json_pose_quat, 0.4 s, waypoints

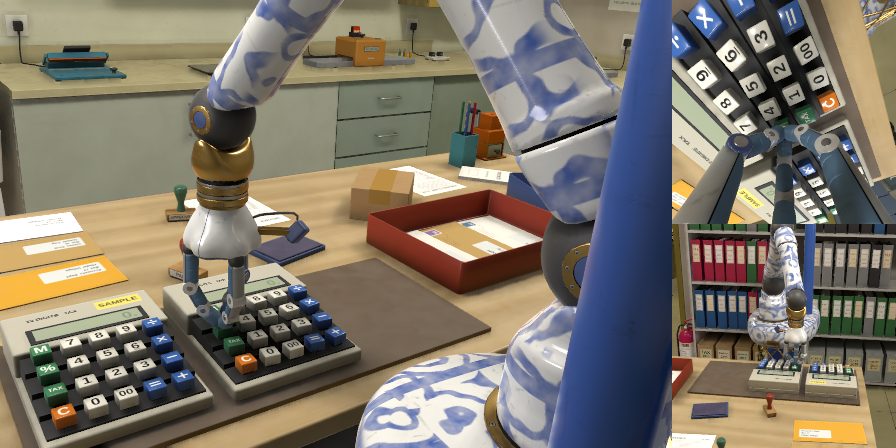R 454 182 76, 0 1 -100, -56 83 1, 0, tips 0 -6 147, 6 4 147, -6 4 147. Base. Camera -241 437 487, 80 -48 -36, -49 -87 6
{"arm": {"position": [0.454, 0.182, 0.076], "rotation": [0.001, -0.295, 0.956, 0.004], "gripper": 0.000, "thumb": [0.000, -0.006, 0.147], "index": [0.006, 0.004, 0.147], "middle": [-0.006, 0.004, 0.147]}, "base": [0.000, 0.000, 0.000]}

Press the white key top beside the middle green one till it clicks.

{"arm": {"position": [0.457, 0.154, 0.081], "rotation": [0.001, -0.294, 0.956, 0.004], "thumb": [0.000, 0.003, 0.142], "index": [-0.005, -0.003, 0.140], "middle": [0.006, -0.004, 0.140]}}
